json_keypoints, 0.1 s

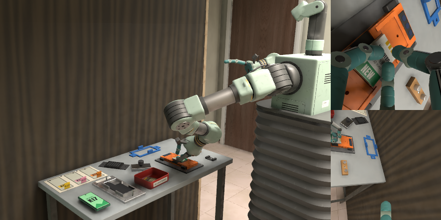R 467 -62 391, 41 85 -32, 91 -39 14, 142, tips 0 -82 147, 71 41 147, -71 41 147. L 469 281 42, 73 8 -67, 67 9 74, 15, tips 0 18 147, 13 -4 144, -14 -4 145. Camera -660 1285 648, 75 -61 -25, -63 -78 1
{"right": {"points": [418.1, -164.2, 430.0, 393.3, -30.5, 380.2, 541.2, -93.2, 402.2], "thumb": [0.0, -81.8, 146.7], "index": [70.7, 40.8, 146.7], "middle": [-70.7, 40.8, 146.7]}, "left": {"points": [380.6, 271.9, 122.9, 480.3, 282.8, 54.8, 457.2, 279.6, 29.2], "thumb": [0.0, 17.8, 146.5], "index": [13.1, -3.8, 144.5], "middle": [-13.7, -4.3, 144.6]}}

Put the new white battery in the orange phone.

{"right": {"points": [419.6, -163.9, 429.5, 394.8, -30.2, 379.7, 542.7, -92.8, 401.5]}, "left": {"points": [381.9, 271.8, 120.5, 483.9, 283.0, 54.6, 455.0, 279.1, 23.2], "thumb": [0.0, 18.2, 146.5], "index": [17.6, -11.3, 147.5], "middle": [-16.3, -10.3, 147.4]}}
